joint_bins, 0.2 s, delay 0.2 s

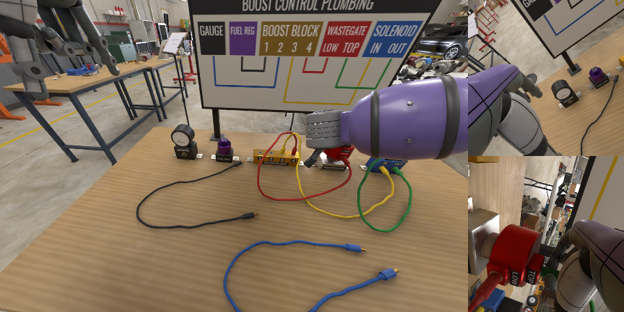R joints 145 36 -126 105 -145 92 -138, 621 -296 980, 15 -90 -40, 99 16 0, 0, tips 14 40 104, 18 63 108, 6 45 62, -10 43 56. L joints 160 64 -74 119 99 -105 56, 404 233 1180, 0 0 -100, -100 0 0, 72, tips 15 12 123, 15 -105 124, 6 -44 75, -10 -41 69. Torso joints 337. Base. Camera 196 9 1228, 77 8 -63, 10 -100 0

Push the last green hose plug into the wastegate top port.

128 128 128 127 128 127 127 0 128 127 129 128 129 129 128 128 128 128 128 128 125 132 129 130 129 132 125 189 128 128 128 128 131 129 128 128 128 128 128 128 128 128 128 128
